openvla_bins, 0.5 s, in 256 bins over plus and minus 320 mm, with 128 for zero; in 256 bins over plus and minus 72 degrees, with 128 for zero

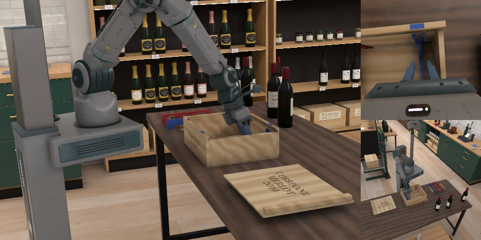R 222 62 1433, 40 86 32, 24 23 -94, 30. Base. Camera 1306, -5 -97 -25

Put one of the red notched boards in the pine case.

124 94 125 128 128 128 88 128 128 128
